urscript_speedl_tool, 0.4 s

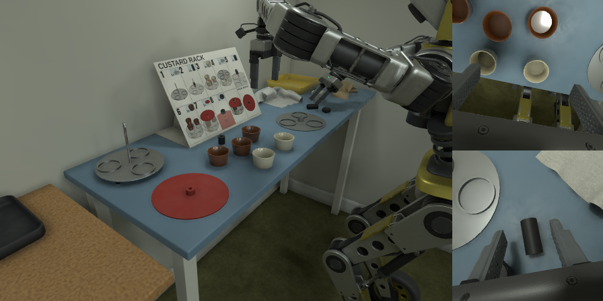R 391 418 1288, -64 77 -9, -13 1 99, 54. L 118 236 916, 0 100 0, 62 0 79, 110. Base. Camera 463, 0 46 89, 100 0 0

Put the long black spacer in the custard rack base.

speedl(in_tool([-0.015, 0.001, 0.020, -0.02, 0.00, -0.01]), a=5) # right
rq_move(135) # right
speedl(in_tool([0.000, 0.000, 0.000, 0.00, 0.00, 0.00]), a=5) # left
rq_move(0) # left
set_base([0.000, 0.000, 0.000])
